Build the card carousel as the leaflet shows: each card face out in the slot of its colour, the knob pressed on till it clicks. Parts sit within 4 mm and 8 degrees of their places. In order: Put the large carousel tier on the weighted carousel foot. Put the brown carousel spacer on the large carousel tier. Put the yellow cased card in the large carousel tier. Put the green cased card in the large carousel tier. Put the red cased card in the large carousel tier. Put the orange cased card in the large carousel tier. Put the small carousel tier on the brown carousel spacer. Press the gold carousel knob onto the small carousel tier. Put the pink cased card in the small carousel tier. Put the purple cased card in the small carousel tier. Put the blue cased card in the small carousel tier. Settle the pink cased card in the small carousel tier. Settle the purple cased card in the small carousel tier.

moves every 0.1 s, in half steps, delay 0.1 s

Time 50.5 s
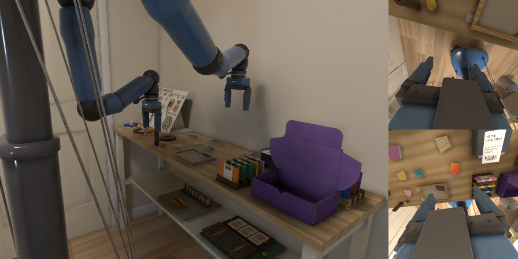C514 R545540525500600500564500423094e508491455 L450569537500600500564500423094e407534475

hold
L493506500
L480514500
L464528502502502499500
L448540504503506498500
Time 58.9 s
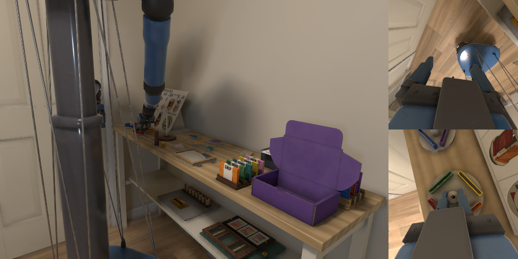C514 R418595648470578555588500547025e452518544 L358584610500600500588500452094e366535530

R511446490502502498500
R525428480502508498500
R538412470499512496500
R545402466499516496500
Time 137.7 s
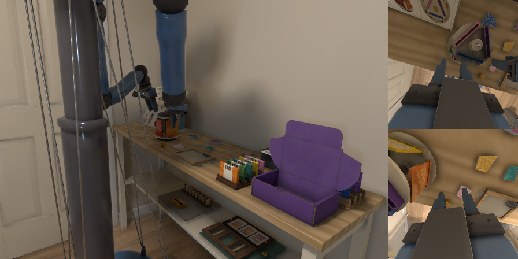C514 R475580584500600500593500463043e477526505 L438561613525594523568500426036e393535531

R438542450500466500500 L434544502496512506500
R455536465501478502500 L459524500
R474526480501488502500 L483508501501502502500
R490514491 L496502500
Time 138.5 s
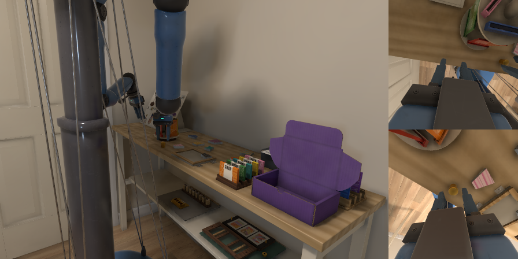C514 R459591572500600500600500491043e473530494 L423571613524595518559500419036e392535527

R500506500
R500514500
R499522498
R500526500502502499500
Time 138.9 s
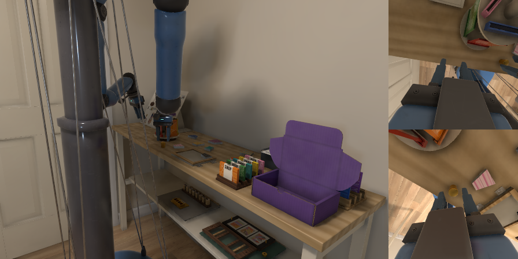C514 R459592572500600500600500491043e473530494 L423571613524595518559500419036e392535527

R500524500
R500518500500500500500
hold
R500502500
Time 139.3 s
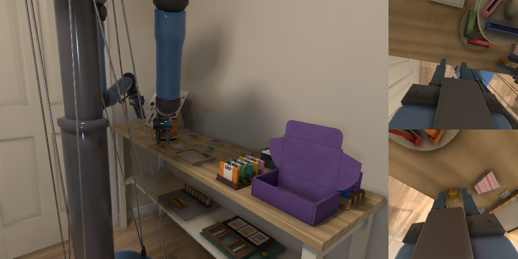C514 R459598572500600500600500490043e473530494 L423571613524595518559500419036e392535527

hold
hold
R500498500500500500460
R500498500500500500460
R500500500500500500460
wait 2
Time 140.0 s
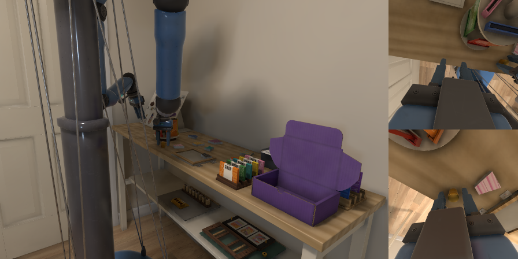C514 R459598572500600500600500490043e473530494 L423571613524595518559500419036e392535527

R500498500500500500472
hold
R500488500
R500474500
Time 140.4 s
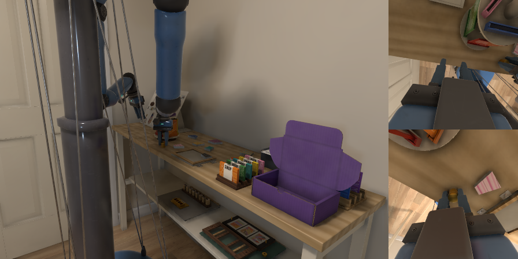C514 R459598572500600500600500490024e473530494 L423571613524595518559500419036e392535527

R504454505500500504500
R510436513500500506500
R521416530500500511500
R530404546499500513500
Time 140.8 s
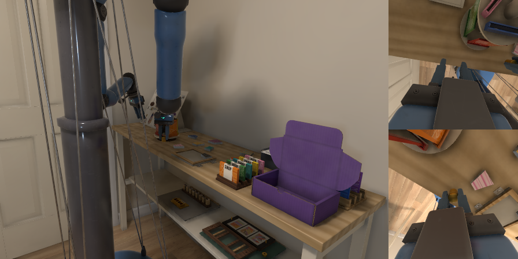C514 R460588574497600500599503490024e474530494 L423571613524595518559500419036e392535527

R532402560498500510500
R525404570498500505500
R514410579500500500500
R501418586500500494500
